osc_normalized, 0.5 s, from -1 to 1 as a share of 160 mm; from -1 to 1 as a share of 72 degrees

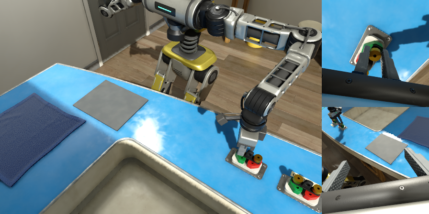R 250 -246 323, 46 77 -44, 86 -50 2, 110. L 316 541 59, 0 0 -100, -90 -43 0, 23. Base. Camera 784 671 688, -48 -51 -72, -71 70 -3

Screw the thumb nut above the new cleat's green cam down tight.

[0.000, 0.000, 0.000, 0.000, 0.000, 0.000, -1.00, -0.024, 0.001, -0.001, 0.001, -0.001, -0.778, 0.41, 0.000, 0.000, 0.000]
